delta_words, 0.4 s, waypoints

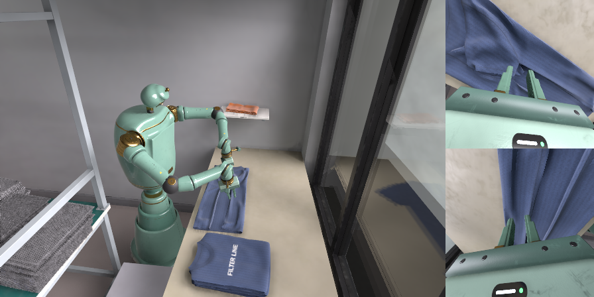R 58 954 1219, 20 97 16, -96 23 -16, 22. L 63 947 1473, 24 97 4, 19 -1 -98, 30. Base. Camera 1877, 0 47 88, 100 -1 0

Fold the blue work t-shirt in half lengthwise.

R right 7 up 1 near 46 tipnear 6 ccw 12 tipright 4 open 6 L left 30 up 3 near 48 cw 11 B501500500
